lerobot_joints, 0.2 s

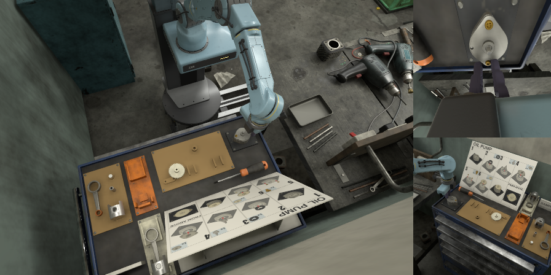R joints -8 46 -12 66 -15 81 54, 691 17 46, 0 -1 -100, -99 -16 0, 15. Torso joints 525. Base. Camera 989 -299 874, -37 17 -91, 35 94 3
{"j1.pos": -7.5, "j2.pos": 46.2, "j3.pos": -11.5, "j4.pos": 66.3, "j5.pos": -14.8, "j6.pos": 81.0, "j7.pos": 54.3, "grip.pos": 21, "t1.pos": 525.4, "forward.pos": 0.0, "left.pos": 0.0, "turn_left.pos": 0.0}

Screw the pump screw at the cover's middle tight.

{"j1.pos": -8.0, "j2.pos": 44.4, "j3.pos": -11.5, "j4.pos": 69.8, "j5.pos": -13.9, "j6.pos": 78.6, "j7.pos": 55.1, "grip.pos": 18, "t1.pos": 525.3, "forward.pos": 0.0, "left.pos": 0.1, "turn_left.pos": 0.0}
